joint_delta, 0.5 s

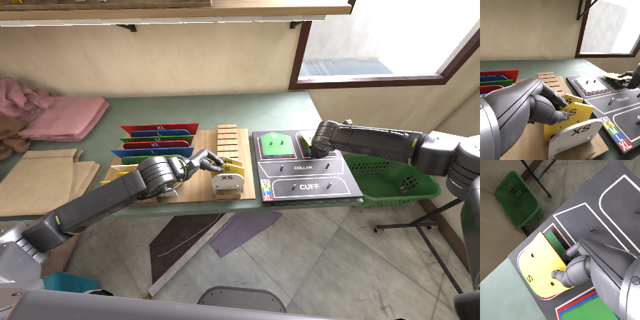R joints 85 38 -113 83 52 -55 -133, 657 -248 60, 90 7 -42, -36 -40 -84, 0, tips 14 34 103, 18 46 105, 5 42 105, -10 38 101, -23 40 92. L joints 25 53 -46 126 -150 45 -92, 473 93 112, 10 -71 -69, -99 -13 -1, 1, tips 12 -32 105, 21 -47 107, 6 -46 107, -8 -34 55, -18 -33 50. Torso joints 717. Base. Head 4 51. Camera 130 6 582, 63 5 -78, 8 -100 0

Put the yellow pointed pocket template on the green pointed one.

R514435502375706428311500t498527485i498480489m499490494r501498499l500501500 L501498499499500501500499t506462475i495520489m497520487r500500497l501500498 B500500500 E501500
